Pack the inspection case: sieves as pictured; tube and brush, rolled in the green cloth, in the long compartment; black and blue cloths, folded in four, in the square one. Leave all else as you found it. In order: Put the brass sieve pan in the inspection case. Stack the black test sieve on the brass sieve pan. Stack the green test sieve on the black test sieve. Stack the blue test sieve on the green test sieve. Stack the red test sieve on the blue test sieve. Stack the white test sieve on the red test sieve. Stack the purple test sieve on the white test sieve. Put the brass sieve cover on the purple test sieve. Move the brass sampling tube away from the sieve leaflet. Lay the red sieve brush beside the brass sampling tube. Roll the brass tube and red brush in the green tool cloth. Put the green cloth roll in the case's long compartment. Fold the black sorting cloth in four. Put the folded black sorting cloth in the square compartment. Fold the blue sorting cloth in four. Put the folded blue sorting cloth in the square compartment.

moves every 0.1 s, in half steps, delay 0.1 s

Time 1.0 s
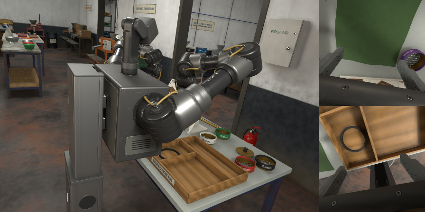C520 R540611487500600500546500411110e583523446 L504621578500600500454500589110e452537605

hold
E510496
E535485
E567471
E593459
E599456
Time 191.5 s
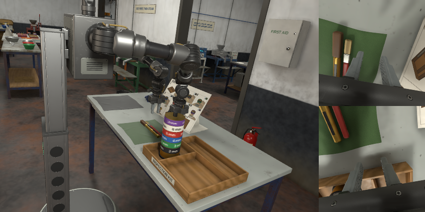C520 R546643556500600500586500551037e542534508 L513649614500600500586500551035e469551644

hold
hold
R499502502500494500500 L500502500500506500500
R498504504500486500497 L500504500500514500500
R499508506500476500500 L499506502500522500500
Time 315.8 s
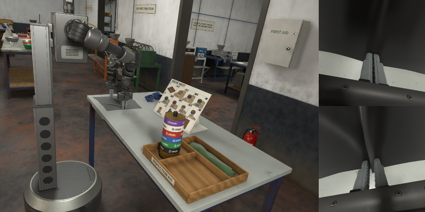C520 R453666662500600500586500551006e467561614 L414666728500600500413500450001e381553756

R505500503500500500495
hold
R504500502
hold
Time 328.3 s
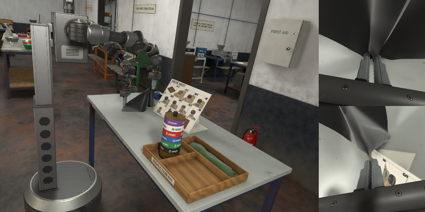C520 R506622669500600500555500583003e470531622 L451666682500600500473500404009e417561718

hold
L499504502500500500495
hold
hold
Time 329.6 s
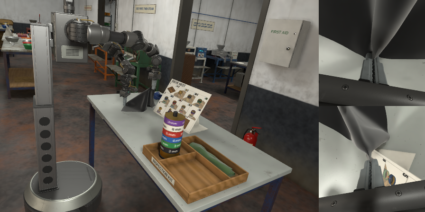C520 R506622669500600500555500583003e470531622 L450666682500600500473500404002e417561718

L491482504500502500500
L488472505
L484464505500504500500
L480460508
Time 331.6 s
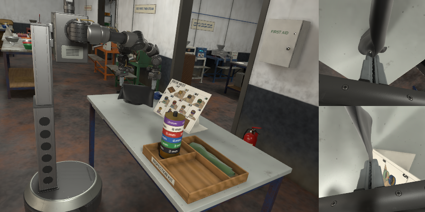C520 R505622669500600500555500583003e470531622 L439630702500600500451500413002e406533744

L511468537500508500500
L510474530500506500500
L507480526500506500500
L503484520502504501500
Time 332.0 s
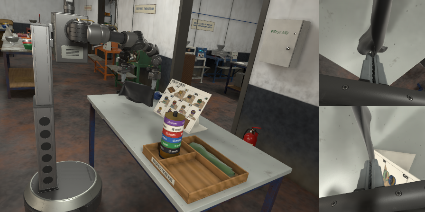C520 R505622669500600500555500584003e470531622 L442624709501600499446500416002e402527747

L501492512
hold
hold
hold
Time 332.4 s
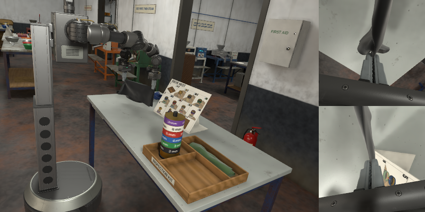C520 R505622669500600500555500584003e470531622 L442622711501600500445500416002e402526747

hold
hold
hold
hold
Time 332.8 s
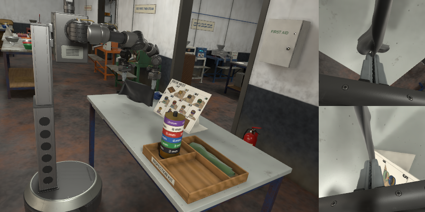C520 R505622669500600500555500584003e470531622 L442622711501600500445500416002e402526747

hold
hold
hold
hold
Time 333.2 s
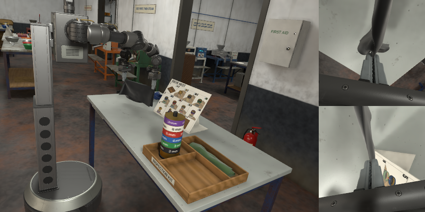C520 R505622669500600500555500584003e470531622 L442622711501600500445500416002e402526747

hold
hold
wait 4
L496500503503500504500
L496500503504500509500
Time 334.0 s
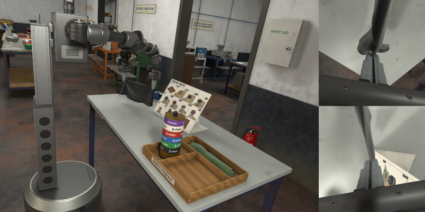C520 R505622669500600500555500584003e470531622 L442622711501600500445500416002e402526747

L495500502509500513500
L495500502512500517500
Re500500500 L495500502513500518500e545480456
L496500503514500521500e550474449
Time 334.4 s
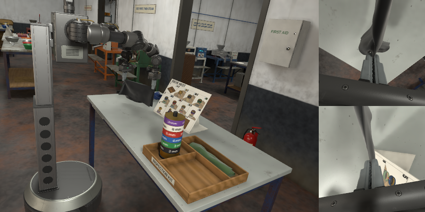C520 R505622669500600500555500584003e470531622 L442622711494600504445500416002e406525744

L496500503514500521500
L494500504514500521500e545482447
L494500504513500518500
L496500504512500517500e534488455
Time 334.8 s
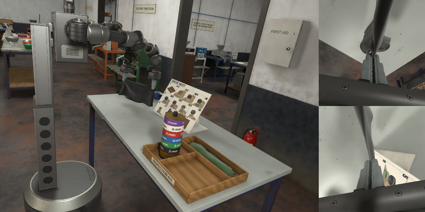C520 R505622669500600500555500584003e470531622 L441622711481597512445500416002e415521734

L496500503509500513500
L496500503506500510500
hold
hold
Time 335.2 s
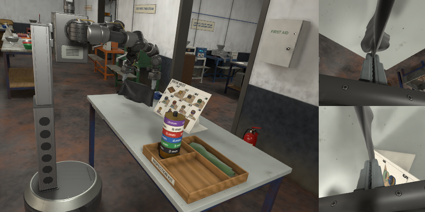C520 R505622669500600500555500584003e470531622 L441622711473595518445500416002e420520727

L496502503502500501500
hold
hold
hold
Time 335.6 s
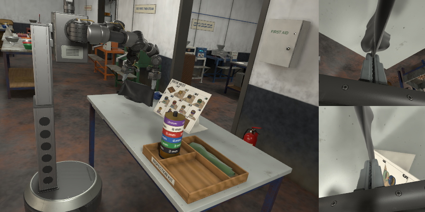C520 R505622669500600500555500584003e470531622 L441622711472594518445500417002e421520726

hold
hold
hold
R504502497504500496500 L498502504504500497500
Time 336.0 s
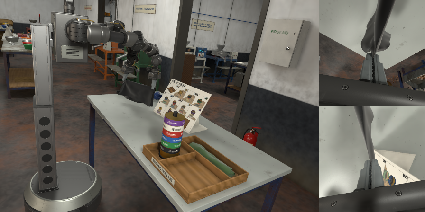C520 R505622669500600500555500584003e470531622 L441622711472594518445500417002e421520726

R507504499508500493500 L500504504508500493500
R510504503514500489500 L503506508515500488500
R511504505521500486500 L504506509520500483500
R510504507524502483500e549488426 L505508512523502480500
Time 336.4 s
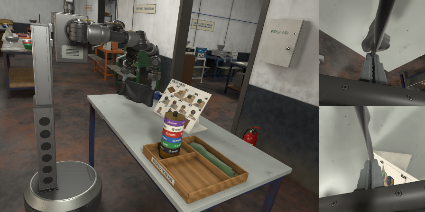C520 R506623670504600507555492583003e474530617 L442623712477594524445508417002e421520726

R510504507527502482500 L504508513524502479500
R510506507527502482500 L504510513524502479500
R510506507527502482500 L504510513522502478500
R510506507525502481500 L507510513522504478500
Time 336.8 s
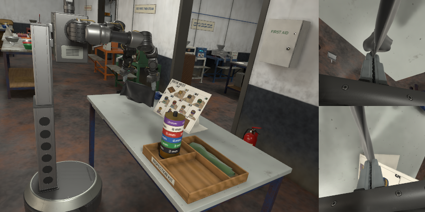C520 R507624672516595526553470579003e484530601 L444624715493591540447530421002e422521723

R509506509525502481500 L507510513524504479500e518510469
R510506507524502483500 L505508512522502482500e524504458
R509506505522502484500 L504506511520502483500e522498457
R508504502515502488500 L503506508513502487500e518500464
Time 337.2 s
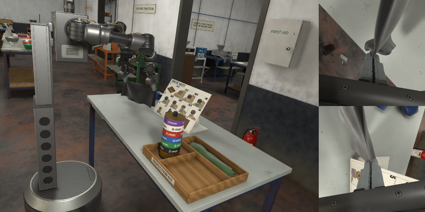C520 R508625674526588540549452573003e487533593 L445625717505585552451548427002e426521717

R504504500511502492500 L500506504509502491500
L502500505
R504502500502500496500 L498502504504500497500
hold
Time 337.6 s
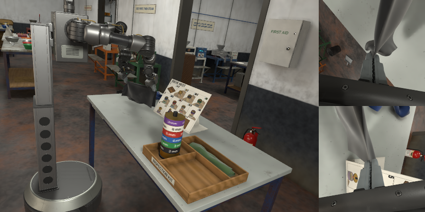C520 R508626675529585544548447570003e488535590 L446626718509583556452553430002e427522714

R504500497
hold
hold
hold
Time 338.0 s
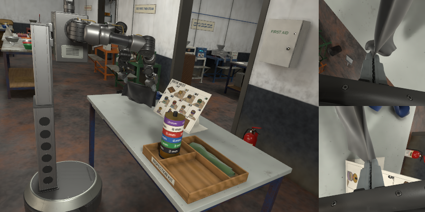C520 R508626675529585544548447570003e488535590 L446626717510582556452553430002e427522714

hold
hold
hold
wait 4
R503506495 L495508497
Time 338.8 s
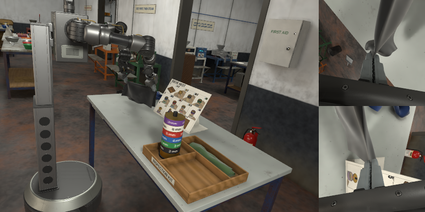C520 R508626675529585544548447570003e488535590 L446626717510582556452553430002e427522713

R498516490 L492516494498500499500
R492526480 L488526485499502497500
R488530471 L482532478497502496500
R484532465 L478534469497502496500
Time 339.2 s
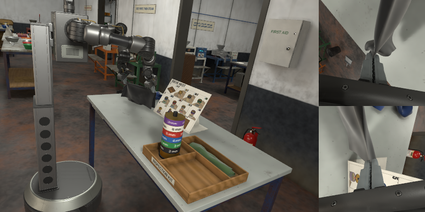C520 R507629673529585544548447570003e488536589 L444629716511583555452553430002e428524713

R481532461 L475532465497502496500
R481528459 L473530464499504497500
R477528457500504500500 L473528464499504497500
R477524457e506508474 L473526464497504496500
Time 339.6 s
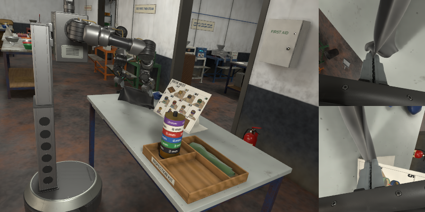C520 R502635666529585544548447570003e489540584 L440635709514583554452553430002e429530710

R479524458e506508476 L472524466497504496500
R479524458499502497500 L474526467497504496500
R479524458 L475526465499504497500
R478528455498504499500 L473528464498504499500
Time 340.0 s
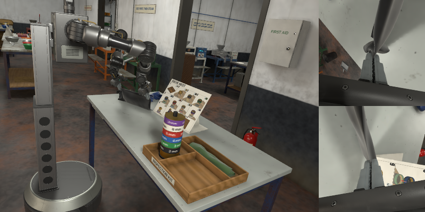C520 R497640658530585544549447569003e490543578 L435641702518584551451553431002e430537704

R478528455 L472528461496504498500
R478528455 L472528463496504498500
R479526458497502501500 L473528464496504498500
R479528458 L472528466495504497500
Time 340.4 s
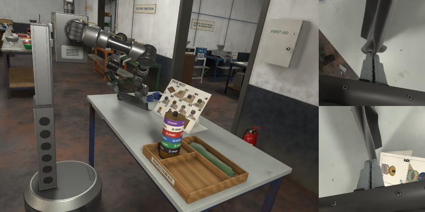C520 R492645651530585543550448569003e490546573 L431645695520585549450552431002e431542700

R481528459496502500500 L473528464494502499500
R479530458496502500500e497516483 L473530464494502499500
R481530459 L473532464496502498500
R481532459497502501500e495528470 L472534463495504497500
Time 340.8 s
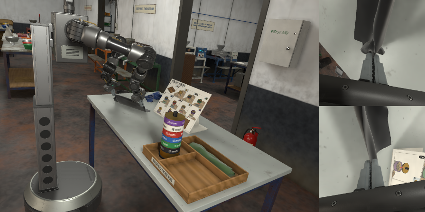C520 R487651643529587541551450570003e490550568 L426651688523586545449550430002e430550694

R479534458e490540461 L472534463495504497500
R481534459496502500500e491536464 L473534464493504496500
R481532461 L473534464493504496500
R486530466497500501500 L475532469
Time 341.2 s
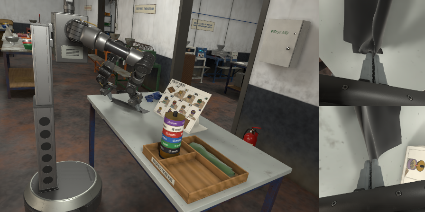C520 R483656636528587540552452571003e489555563 L422657681526587541448549430002e429555690

R488526471 L479526476495502497500
R492522476 L483522480
R496516482496502498500 L487516487496502498500
R501508489 L490510493
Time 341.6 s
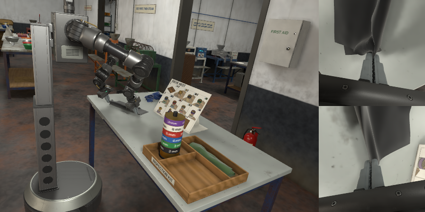C520 R480661631527588539552453571003e487560559 L419662676528588538448547429002e427562686

hold
hold
R504502496498502499510 L497502501500500500510
R504500496499502497508 L497502501500500500508
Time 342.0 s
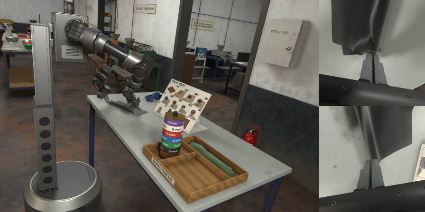C520 R480662631527588538552453571006e487560559 L418662676528588538448547429006e427562686

R504500497
R500500500500500500500 L498500499
hold
hold
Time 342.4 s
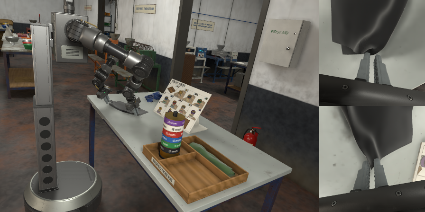C520 R480662631528588538552453571011e487560559 L418662676528588538448547429010e427562686

R498500499500500500510 L501500498500500500510
L499500497
R497500496500500500519 L497500496500500500520
R496500496 L496500496
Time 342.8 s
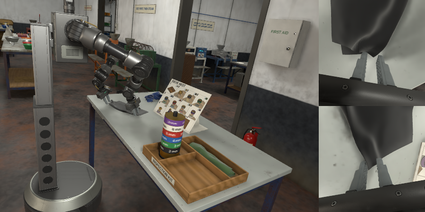C520 R480662630528588538552453571027e487560559 L418662676528588538448547429027e427562686

R495496493e497506485 L494496495
R492482489e498504472 L492482489e507488481
R491464487e502492470 L490464488500498500500
R491450482498506504500e510474480 L489450499496494503500
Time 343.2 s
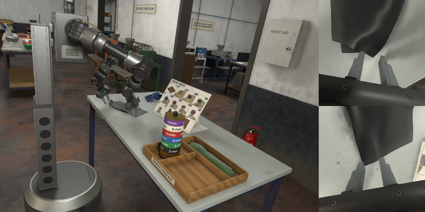C520 R478659628528588538552453571030e487560555 L416659674528588537448547429030e428561683

R494446481494512508504 L489446521491486504504
R498452481488520514500 L492452552483478507500
R505458487486524520507 L495460572478474509507
R506460488483528520500 L499462582475472510500
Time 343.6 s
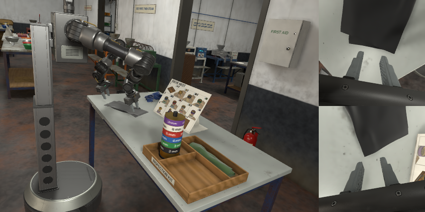C520 R478649625524592530564462567037e490553556 L415650681520593532456538419037e429550699

R505462485482530522503 L500462580475470510503
R505462482482530522500 L500462576476470508500e416448679
R505462480482530522503 L500462574474470507503e391460671
R505460480481530520500 L500462576473470509500e371470661
